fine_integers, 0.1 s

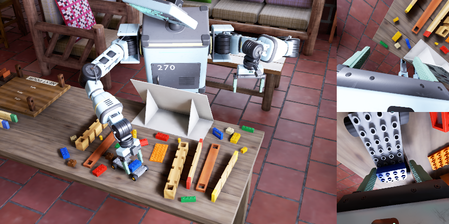R 600 -196 37, 13 20 -97, -81 59 1, 82. L 379 337 314, 0 0 -100, 0 -100 0, 110. Base. Camera 1851 13 1244, -81 -3 -58, -2 100 -2
59972,-19628,3718,-13291,26049,1725,8152,37882,33731,31428,31385,10,52,11000,0,0,0

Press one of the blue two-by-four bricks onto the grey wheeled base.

59601,-20007,4428,-13591,25920,1699,8152,37967,33705,31305,31387,10,19,11000,2,7,-1
